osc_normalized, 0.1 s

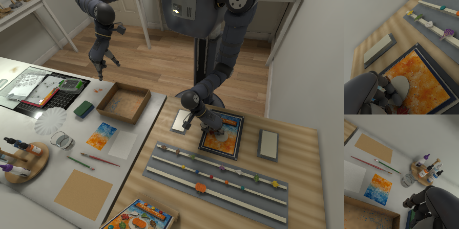R 481 -167 242, 0 0 -100, 100 0 0, 65, tips 15 -8 124, 15 99 126, 6 44 74, -10 40 66, -21 39 59. L 379 323 5, -1 3 -100, 27 -96 -3, 12, tips 18 -27 107, 18 -64 108, 6 -44 67, -10 -42 60, -21 -40 54. Base. Camera 726 445 705, -39 -41 -83, -60 79 -11

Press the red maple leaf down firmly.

[0.000, 0.000, 0.000, 0.000, 0.000, 0.000, -0.35, 0.000, 0.000, 0.000, 0.000, 0.000, 0.000, 0.000, 0.000, 0.000, 0.000, 0.000, 0.000, 0.000, 0.000, 0.000, 0.003, -0.025, 0.008, -0.039, -0.010, 0.000, 0.69, 0.000, 0.000, 0.000, -0.007, -0.002, 0.000, 0.000, 0.000, 0.018, 0.000, 0.013, 0.006, 0.000, 0.006, 0.006, 0.000, 0.000, 0.000]
